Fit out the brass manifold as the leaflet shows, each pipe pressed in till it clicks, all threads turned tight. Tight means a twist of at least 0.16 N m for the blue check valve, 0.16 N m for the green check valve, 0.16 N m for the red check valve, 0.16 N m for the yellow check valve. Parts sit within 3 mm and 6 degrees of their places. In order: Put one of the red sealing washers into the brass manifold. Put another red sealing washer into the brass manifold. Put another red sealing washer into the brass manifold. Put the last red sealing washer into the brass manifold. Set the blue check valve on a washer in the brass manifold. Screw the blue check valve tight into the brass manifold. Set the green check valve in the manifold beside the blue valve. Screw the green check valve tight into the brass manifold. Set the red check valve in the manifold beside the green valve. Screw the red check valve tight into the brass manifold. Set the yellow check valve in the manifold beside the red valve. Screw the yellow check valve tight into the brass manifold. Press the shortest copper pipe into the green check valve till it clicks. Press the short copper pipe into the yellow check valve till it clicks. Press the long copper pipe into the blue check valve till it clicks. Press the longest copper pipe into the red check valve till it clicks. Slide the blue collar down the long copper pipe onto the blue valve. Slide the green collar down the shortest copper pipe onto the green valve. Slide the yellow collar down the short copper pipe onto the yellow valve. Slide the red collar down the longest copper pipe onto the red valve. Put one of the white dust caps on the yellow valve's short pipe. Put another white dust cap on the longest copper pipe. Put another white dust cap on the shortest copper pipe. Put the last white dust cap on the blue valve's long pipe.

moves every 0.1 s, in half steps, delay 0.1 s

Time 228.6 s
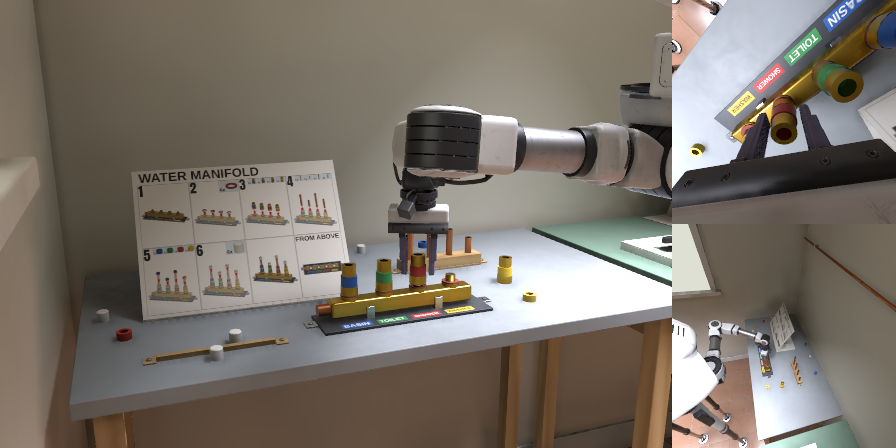C514 R535604546500600500400500495040e531529457

R500500500500388500500
R500500500500386500500
R500500500500386500500
R500500500500388500500e500500500
R500500500500388500500
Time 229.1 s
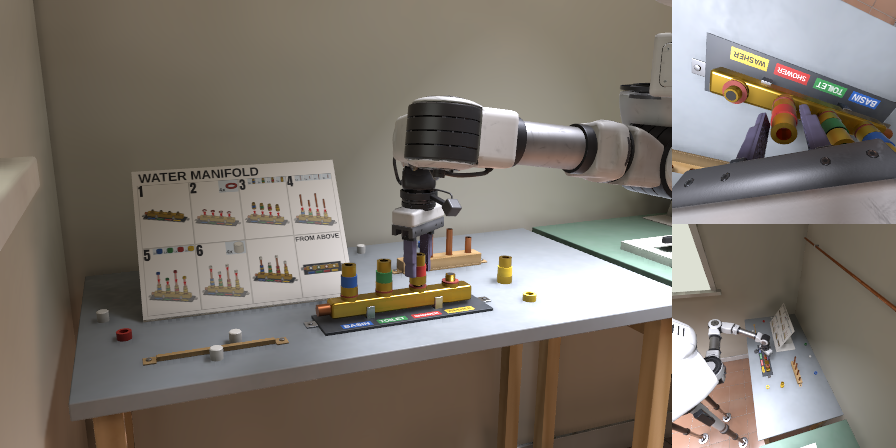C514 R535604546500600500453500412040e531527457

R500500500500386500500
R500500500500386500500
R500500500500388500500
R500500500500388500500
R500500500500394500500
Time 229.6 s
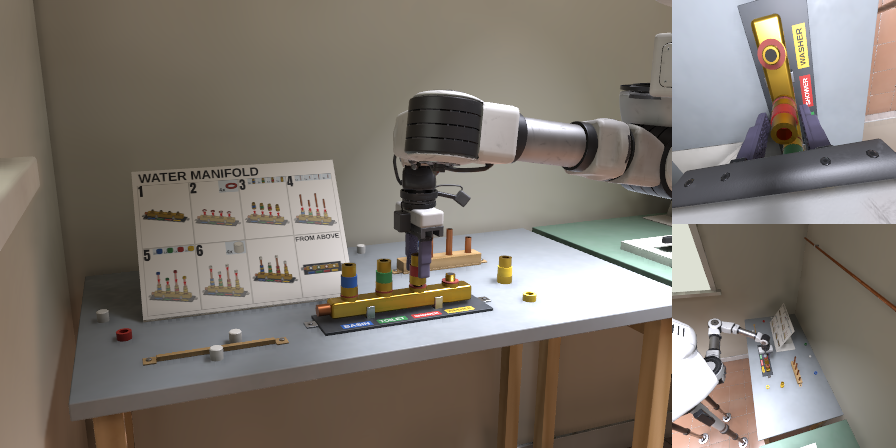C514 R535604546500600500543500410040e532525458

R500500500500432500500
hold
hold
hold
R500500500500500500460
hold
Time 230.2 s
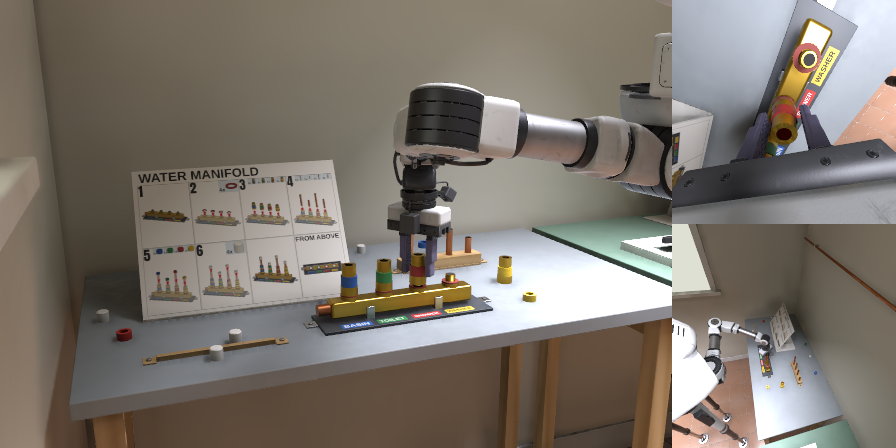C514 R535604546500600500581500442040e532523458

hold
hold
hold
hold
R500500500500524500500
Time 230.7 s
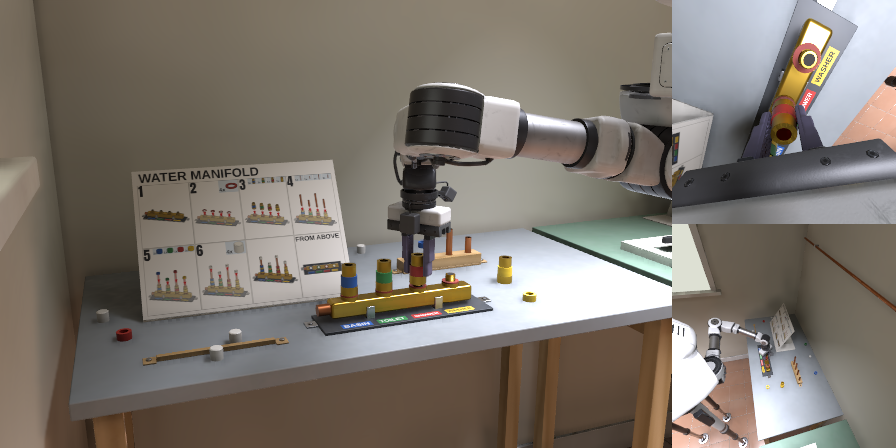C514 R535604546500600500581500442030e532523458

R500500500500568500500e498514495
R500500500500602500500
R500500500500612500500
R500500500500612500500
R500500500500612500500
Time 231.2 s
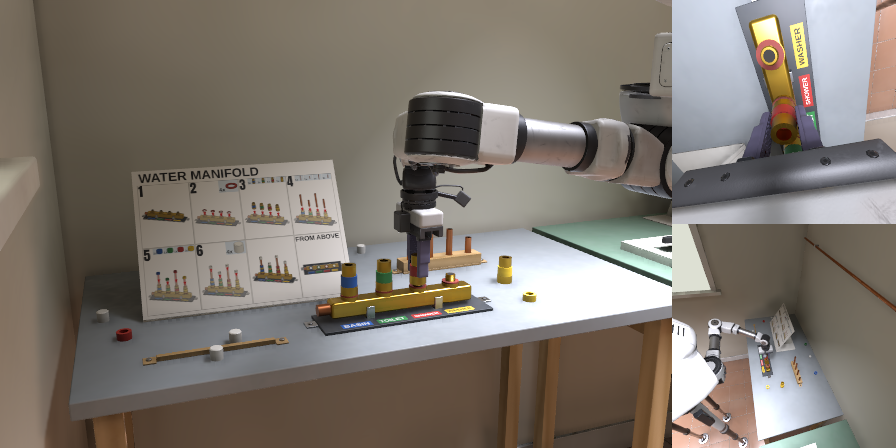C514 R535604546500600500511500401030e531526458

R500500500500614500500
R500500500500614500500
R500500500500614500500
R500500500500612500500
R500500500500612500500
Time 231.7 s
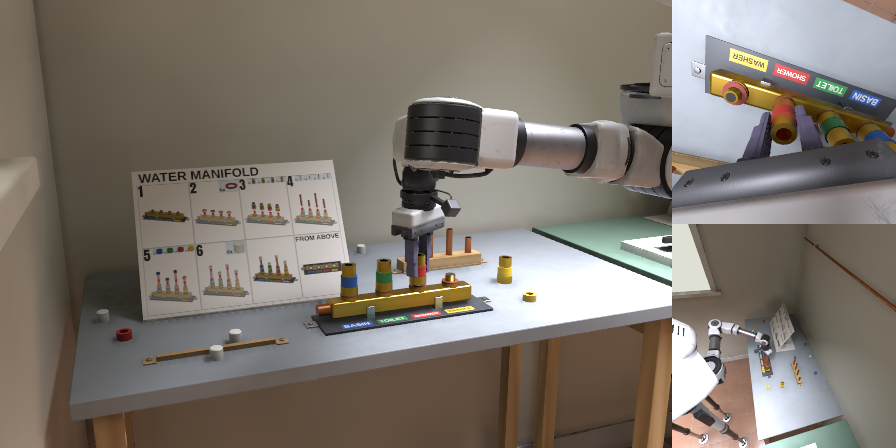C514 R535604546500600500427500432030e531527457

R500500500500614500500
R500500500500614500500
R500500500500612500500e499512497
R500500500502612501500
R500500500502614501500
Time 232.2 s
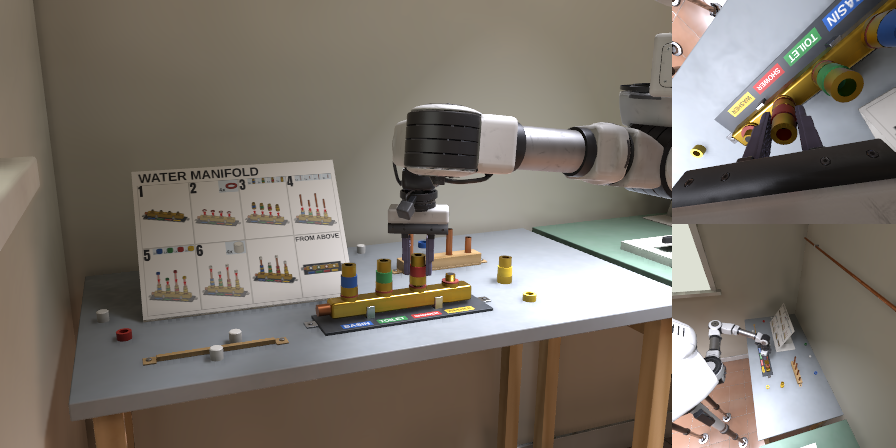C514 R535604546500600500407500537030e531530457

R500500500500614500500
R500500500500612500500
R500500500500612500500
R500500500500614500500
R500500500502614501500
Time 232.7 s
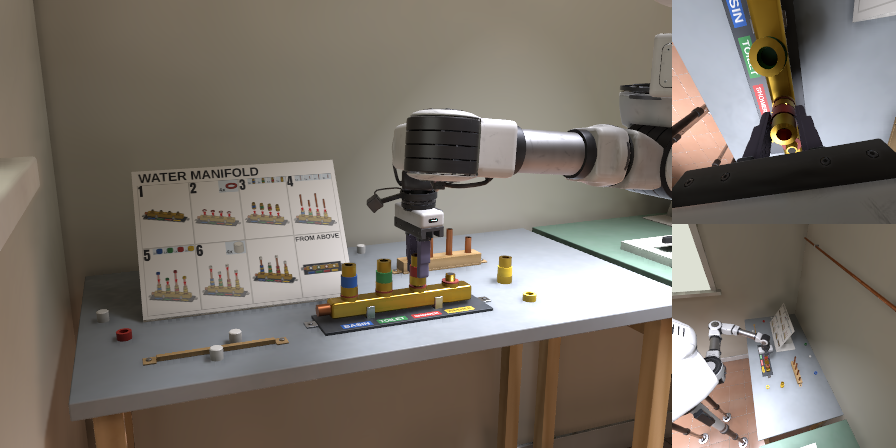C514 R535604546500600500484500599030e531531457

R500500500502614501500
R500500500502612501500
R500500500502612501500
R500500500502614501500
R500500500502614501500
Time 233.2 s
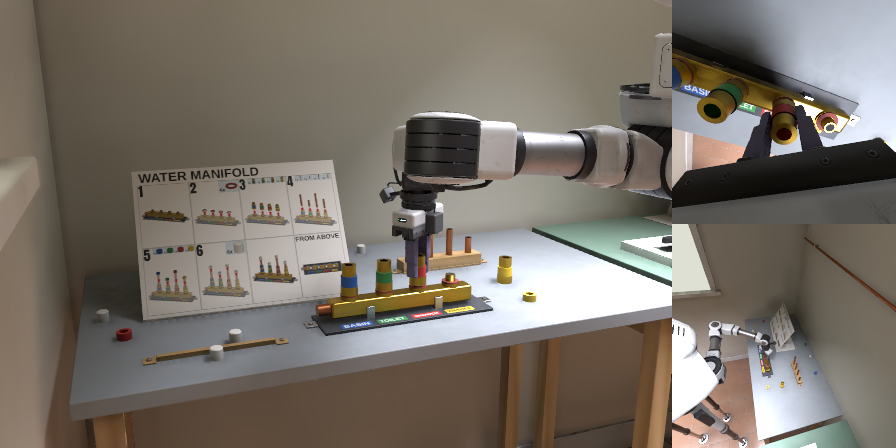C514 R535604546500600500570500572030e531531457

R500500500500588500500
R500500500500544500500
hold
hold
R500500500500500500510
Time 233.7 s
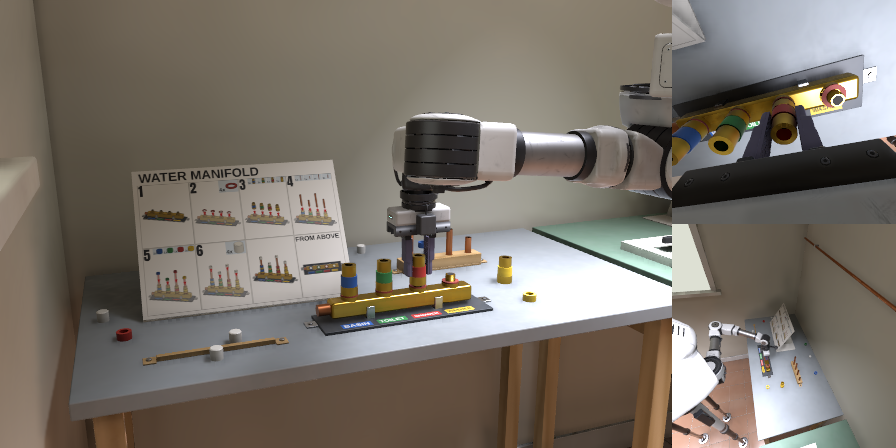C514 R535604546500600500596500529030e531532457

hold
hold
hold
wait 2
R500500500500492500500
R500500500500454500500e500504496
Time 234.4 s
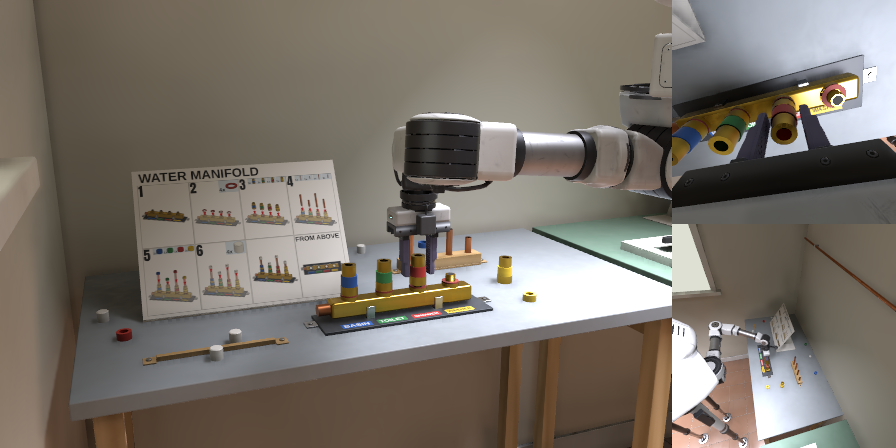C514 R535604546500600500596500529040e531532457

R500500500500414500500
R500500500500392500500
R500500500500388500500
R500500500500386500500e500498500
R500500500500386500500
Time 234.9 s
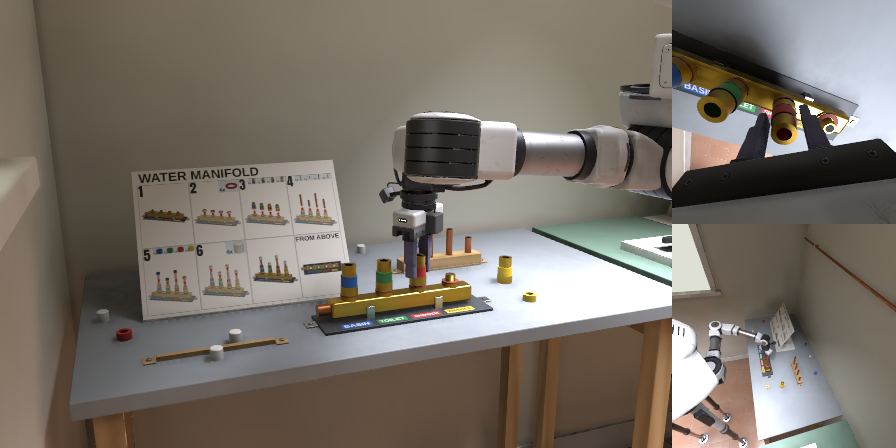C514 R535604546500600500543500590040e531531457

R500500500500388500500
R500500500500388500500
R500498500501386498500e501500498
R500500500501386498500
R500500500500388500500
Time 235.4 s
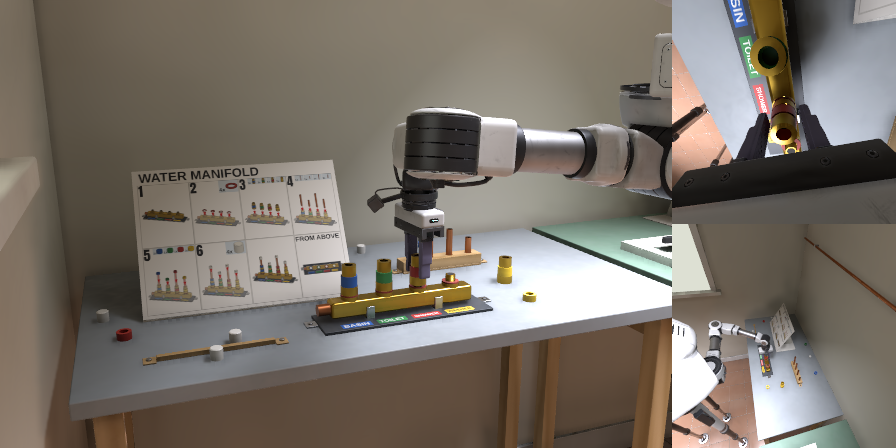C514 R535604546500600500444500583040e531530457

R502500501500388500500
R502500501500386500500e500498500
R500500500500386500500
R500500500500388500500
R500500500500388500500
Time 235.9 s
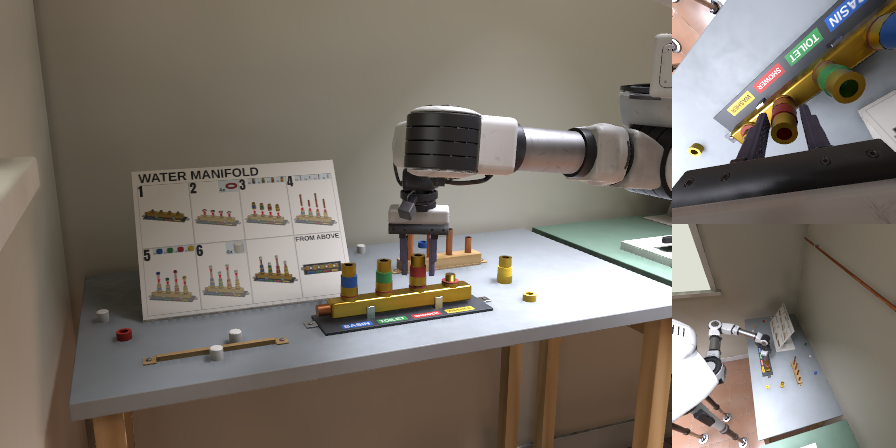C514 R535604546500600500400500495040e531529457

R500500500500388500500
R500500500500386500500e500498496
R500500500500386500500
R500500500500388500500
R500500500500388500500
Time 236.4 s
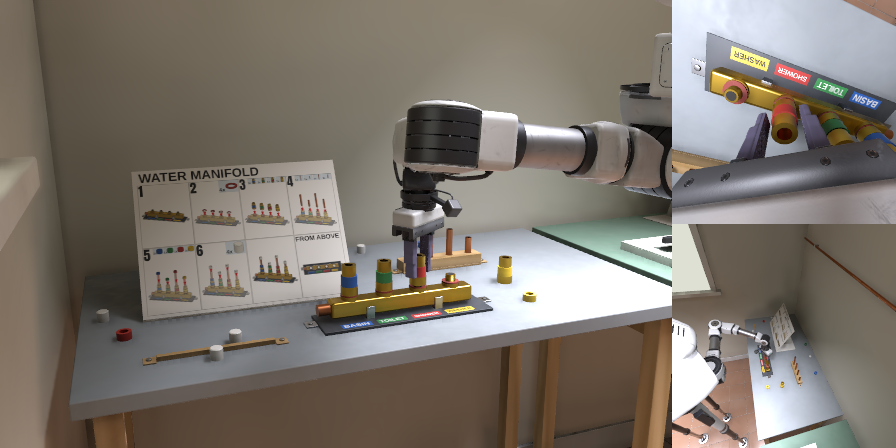C514 R535604546500600500453500412040e531527457

R500500500500386500500
R500500500500386500500
R500500500500388500500e500496500
R500500500500388500500
R500500500500394500500
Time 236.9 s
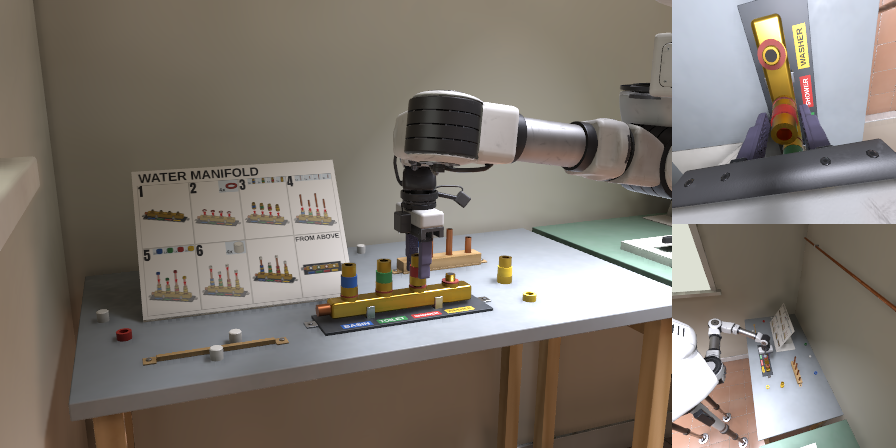C514 R536604546500600500552500415040e531525458

R500500500500432500500
hold
hold
hold
R500500500500500500460
hold
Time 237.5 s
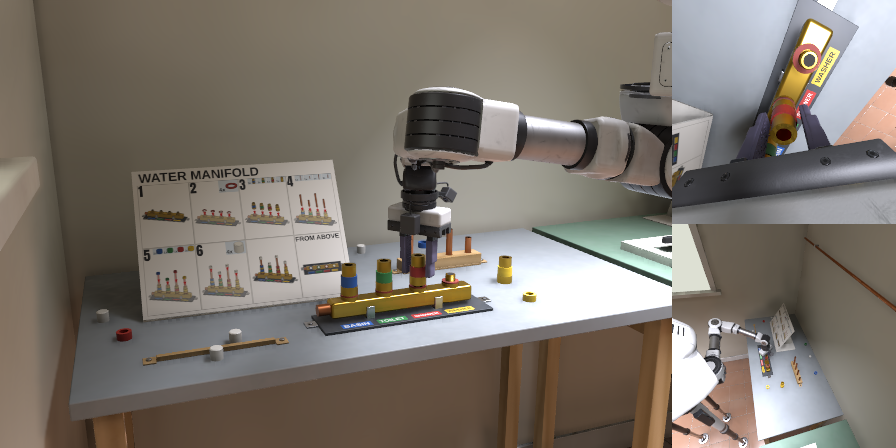C514 R536604546500600500581500442040e532524458

hold
hold
hold
hold
R500500500500524500500
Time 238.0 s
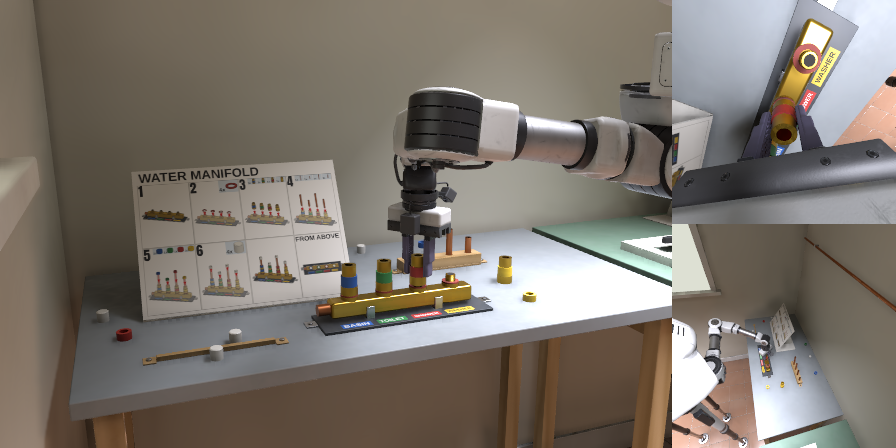C514 R535604546500600500581500442030e532524458

R500500500500568500500
R500500500500600500500
R500500500500612500500
R500500500500614500500
R500500500500614500500e499512497
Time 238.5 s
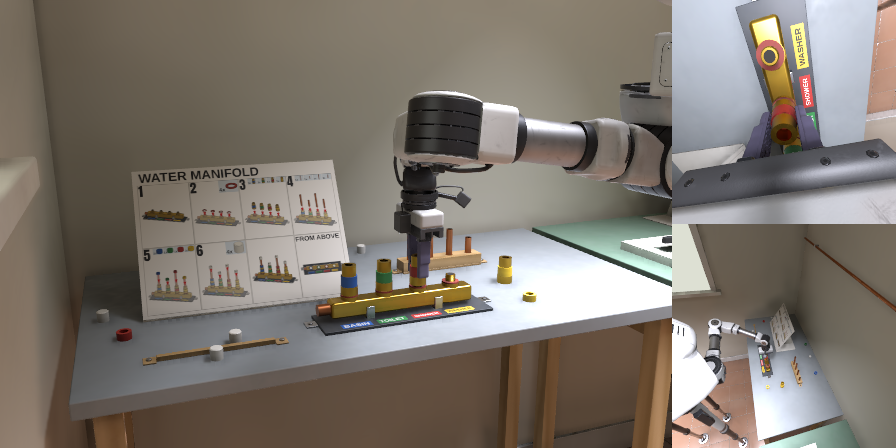C514 R536604546500600500511500401030e531526458

R500500500500614500500
R500500500500612500500
R500500500500612500500
R500500500500614500500
R500500500500614500500
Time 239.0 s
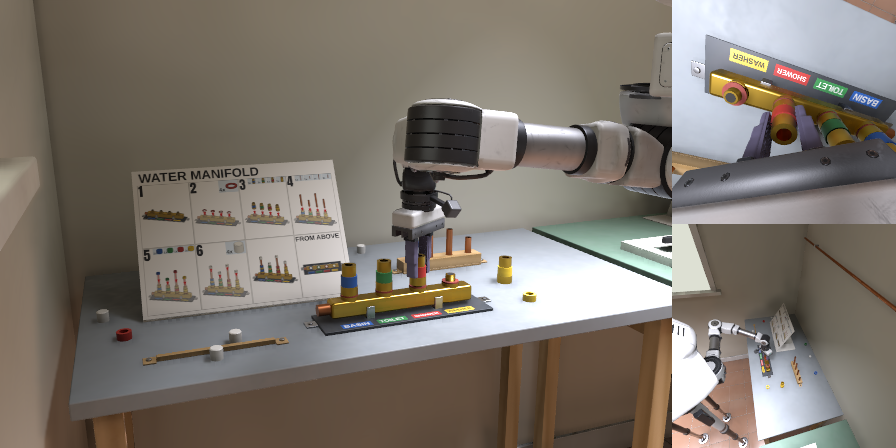C514 R536604546500600500420500439030e531528457

R499500502500614500500
R499500502500614500500
R500500500502612501500e500512500
R500500500502612501500
R500500500500614500500
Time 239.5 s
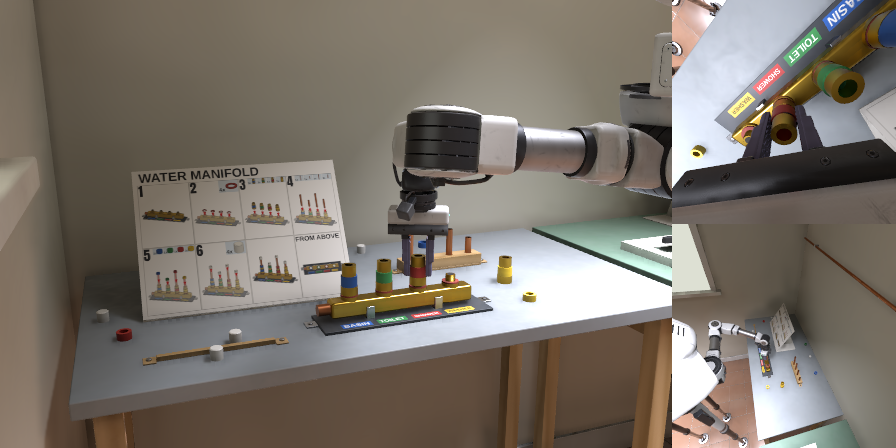C514 R535604546500600500404500527030e531529457

R502500501502614501500
R502500501502614501500
R502500501500614500500
R502500501500614500500
R502500501502612501500
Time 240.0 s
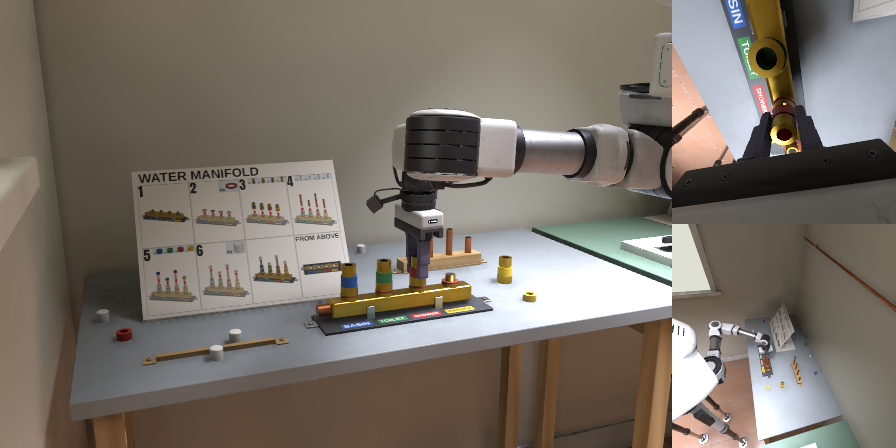C514 R535604546500600500485500599030e531531457

R502500501502612501500
R502500501500614500500e499510497
R501500498500614500500
R501500498500614500500
R501500498500614500500
